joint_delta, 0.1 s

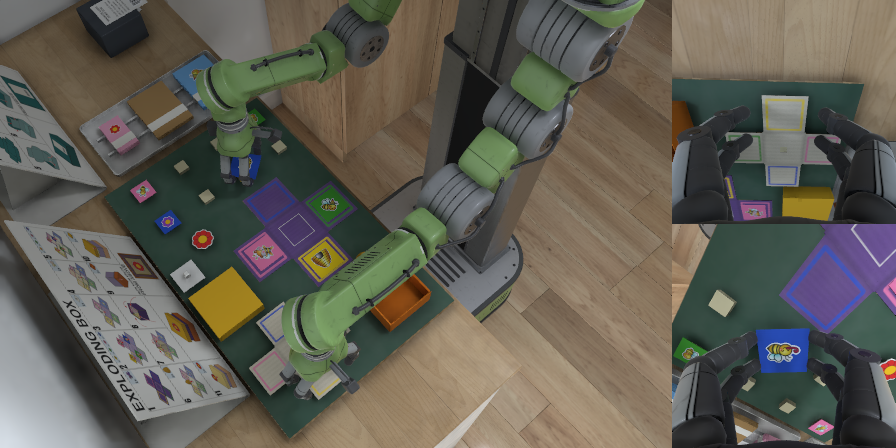R joints 1 -17 38 90 57 -145 15, 425 -206 923, 0 -1 -100, 75 66 0, 55, tips 19 -36 146, 18 35 147, -18 35 147, -18 -36 147. L joints 4 14 33 56 134 129 -50, 573 231 931, 0 0 -100, 100 0 0, 76, tips 18 46 147, 18 -46 147, -18 -46 147, -18 46 147. Torso joints 815. Base. Camera 727 509 2085, -27 -37 -89, -77 64 -3

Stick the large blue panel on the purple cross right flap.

R421475554455481531802485t500504500i500496500m500496500r500505499 L500500499500501498501500t500500499i500500500m500500500r500500500 B500500500
